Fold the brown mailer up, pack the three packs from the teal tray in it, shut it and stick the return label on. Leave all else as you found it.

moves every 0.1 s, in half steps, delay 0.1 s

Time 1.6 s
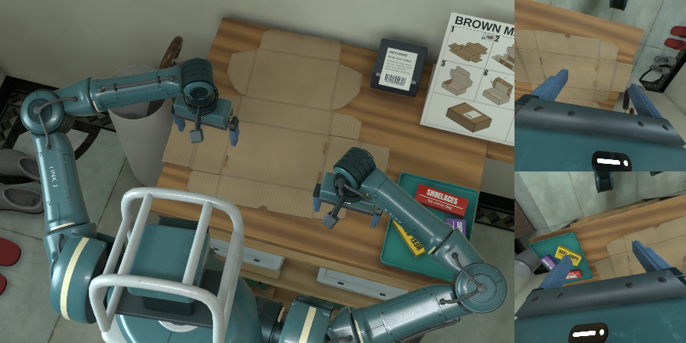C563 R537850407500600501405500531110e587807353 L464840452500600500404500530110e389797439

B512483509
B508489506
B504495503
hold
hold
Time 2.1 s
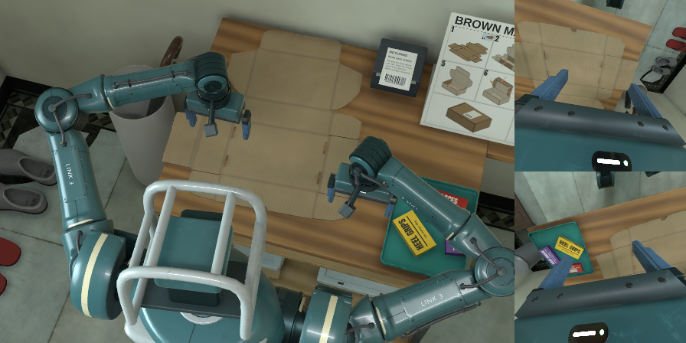C563 R543851412500600501404499528110e596807361 L469840454500600500404500527110e396797440

hold
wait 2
E491512
E471538
E449567
E435585
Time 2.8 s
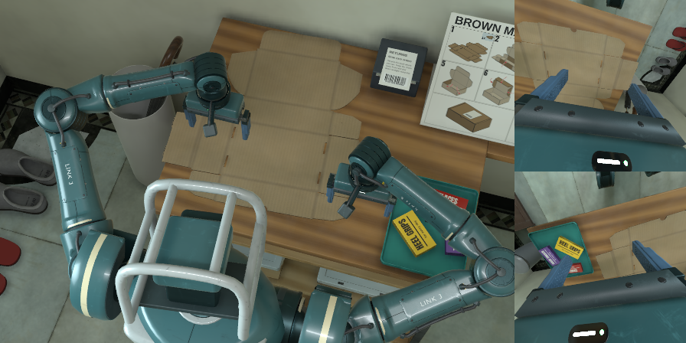C563 R543850412500600501404500528110e596807361 L468840454500600500404500527110e396797440

E437582
E456558
hold
hold
hold
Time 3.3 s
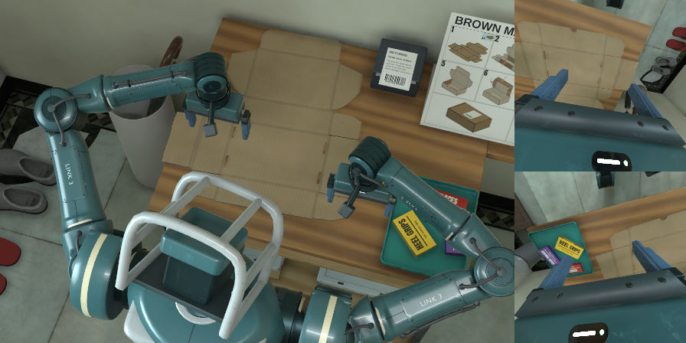C563 R543850412500600501404500528110e596807361 L469840454500600500404500527110e396797440

hold
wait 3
R500492500e500492500 L500492500e500492500
R500478500e500478500 L500478500e500478500
R500462500e500464500 L500462500e500464500
R500452500e500456500 L500452500e502456499
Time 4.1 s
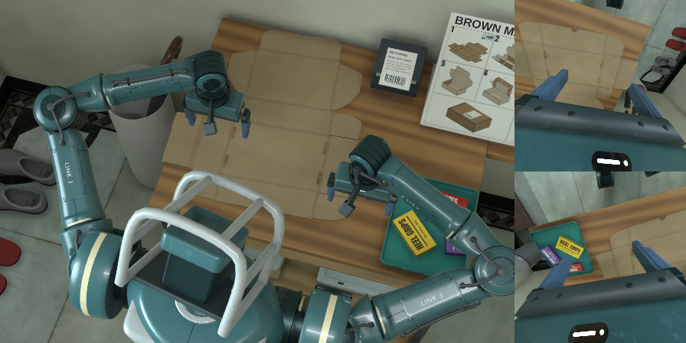C563 R543848412500600501404500528110e596805361 L469838454500600500404500527110e396795440

R500450500e498454501 L500450500e502454499
R500454500e500458500 L500454500e502456499
R500460500e500460500 L500460500e500460500
R500464500e500462500 L500464500e500462500
R500474500e502466499 L500474500e498468501
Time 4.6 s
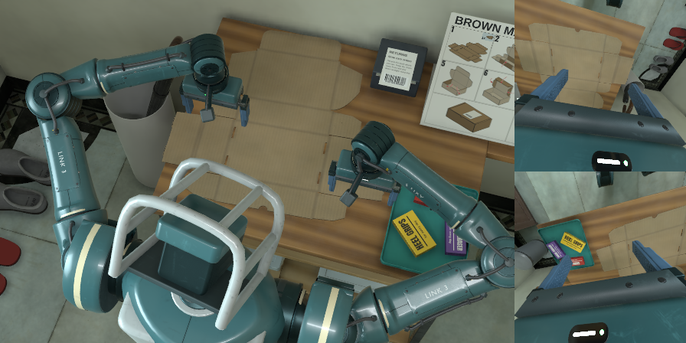C563 R543835412500600501404500528110e596793361 L469825454500600500404500527110e396783440

R500488500e502480499 Le498482501
hold
hold
hold
hold
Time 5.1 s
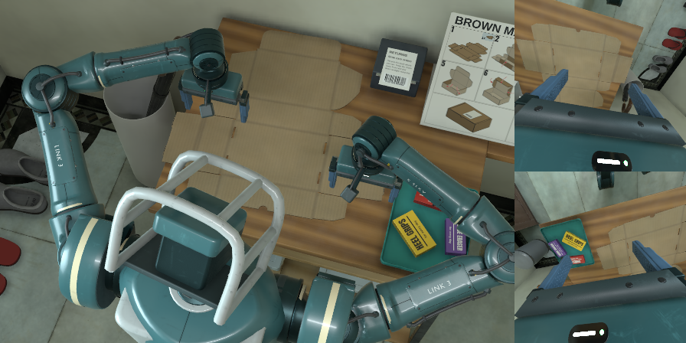C563 R543832412500600501404500528110e596789360 L469822454500600500404500527110e396779440

hold
R496502502499502503500
R490504503498504505500
R481506503498510510500
R470508503497516517500
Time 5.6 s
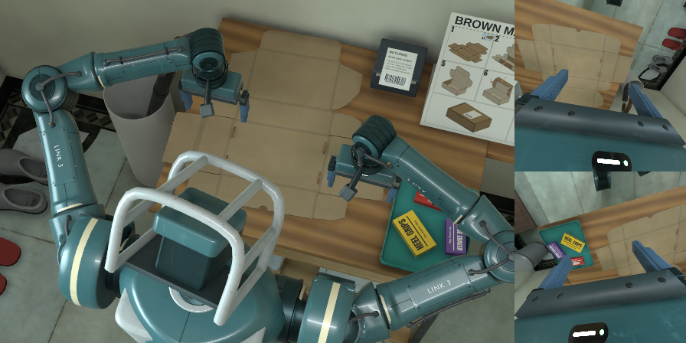C563 R542832412497600500405497531110e596789361 L469822454500600500404500527110e396779440

R462510503495520525500
R453510508492526529500
R445508510490532534500
R435506512486538538500
R430502517481546543500e501514506
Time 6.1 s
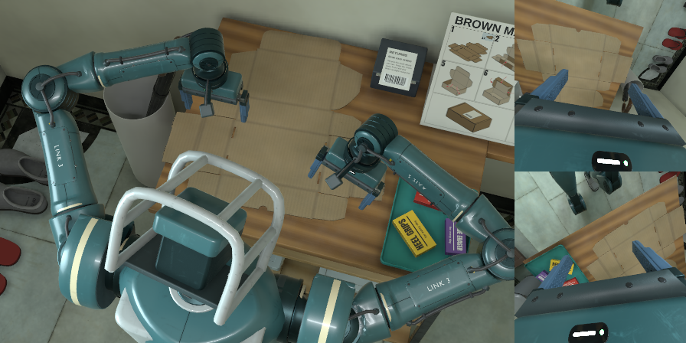C563 R529835414470595497419477554110e596792363 L469822454500600500404500527110e396779440

R427496520476552546500e501514506
R427488527469556551500e500522509
R427480536462562554500
R433474549452568557500
R443468560445572561500
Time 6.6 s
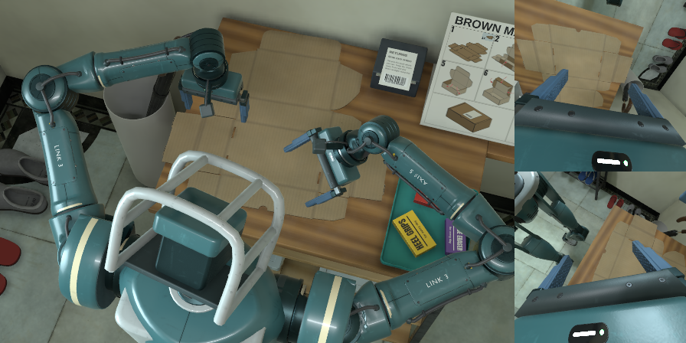C563 R509832422429570499473473592110e596798365 L469822454500600500404500527110e396779440

R456468573437576562500
R475472588430578566500
R496480600422580568500
R519494611417582570500
R540514616413584572500
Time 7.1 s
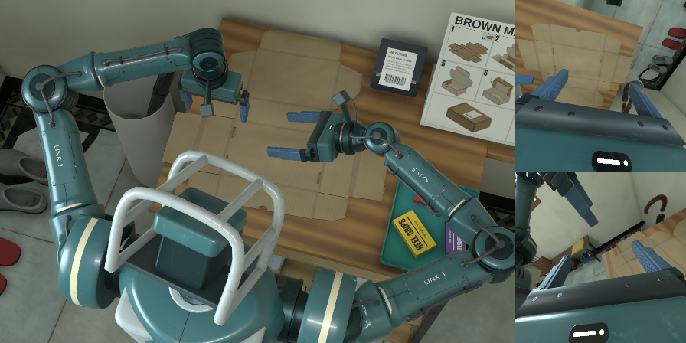C563 R502825445408526530539543582110e596807368 L469822454500600500404500527110e396779440

R560536616410582576500
R573556607413582577500
R570572588417578572500
R553574565428570567500
R526568543439562557500e485536519
